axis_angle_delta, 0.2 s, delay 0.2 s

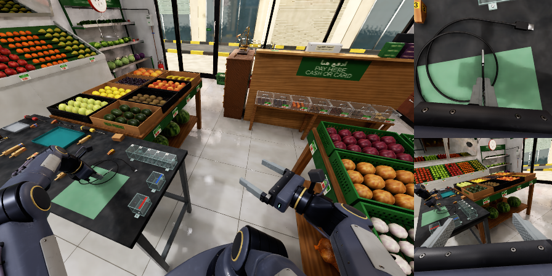R 220 -316 262, 97 20 -15, 20 -98 -6, 110. L 679 209 34, 16 -30 -94, -88 -47 0, 2. Base. Camera 46 -41 647, 66 -37 -65, -49 -87 0

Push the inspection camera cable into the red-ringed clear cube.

right position: 0.0 0.0 0.0; rotation: 0.05 -1.00 -0.04 0.1
left position: 0.1 0.0 1.9; gripper: 0.0
base: 0.0 0.0 0.0
